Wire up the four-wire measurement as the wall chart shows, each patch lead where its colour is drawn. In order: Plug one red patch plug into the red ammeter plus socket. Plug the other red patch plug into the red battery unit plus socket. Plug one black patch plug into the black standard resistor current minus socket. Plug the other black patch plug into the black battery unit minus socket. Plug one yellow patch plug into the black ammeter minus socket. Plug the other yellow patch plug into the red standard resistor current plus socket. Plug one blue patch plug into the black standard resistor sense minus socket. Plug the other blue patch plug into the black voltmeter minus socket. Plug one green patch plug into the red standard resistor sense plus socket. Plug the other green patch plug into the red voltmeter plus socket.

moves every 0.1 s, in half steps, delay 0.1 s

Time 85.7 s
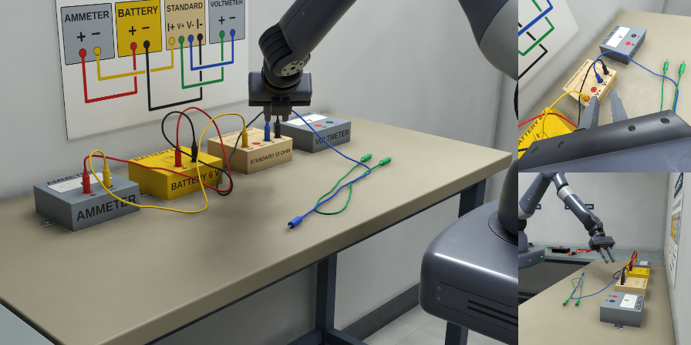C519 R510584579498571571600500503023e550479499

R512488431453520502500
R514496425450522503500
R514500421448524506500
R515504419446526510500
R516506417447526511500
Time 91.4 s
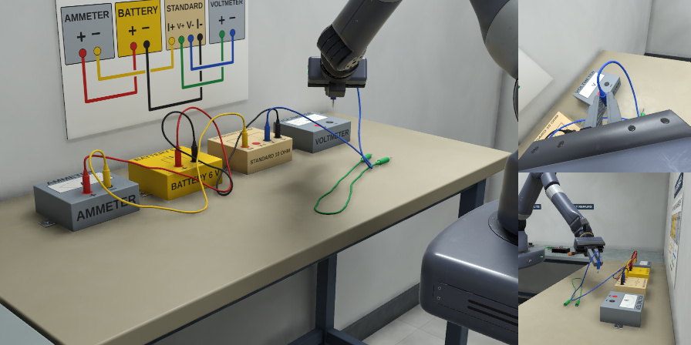C519 R540579613503552585600500496010e564482513

R481510554514492500500
R485508533510494499500
R494504513
hold
hold
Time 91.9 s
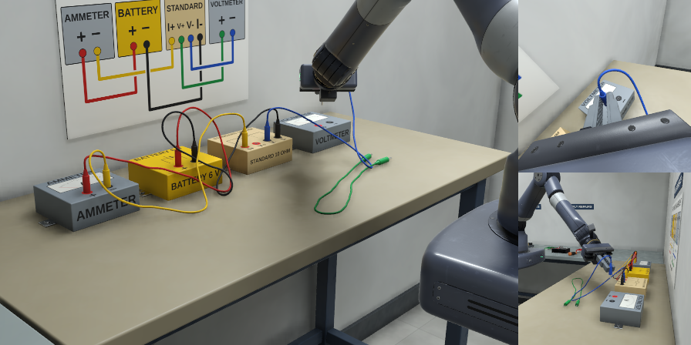C519 R536581624499543590600500502010e562492521

R503500499
R506500509
R514500526500502500500
R522502543
R527508556
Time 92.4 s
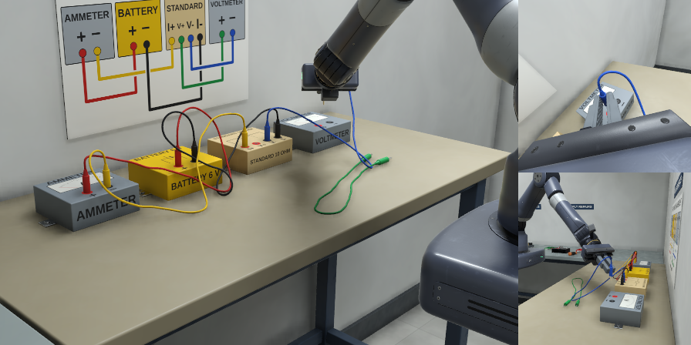C519 R537581628499543590600500501010e562493522

R524520551
R517532533
R507536514
R504534505
R503528499
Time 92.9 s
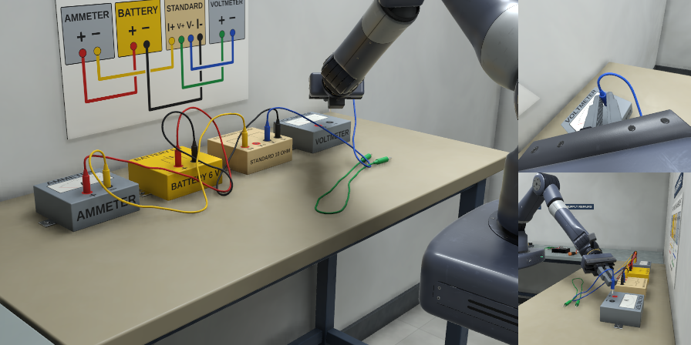C519 R542589638499543590600500501010e565503529

R502518497
R499512497
R499510497
R501510498
R501510498
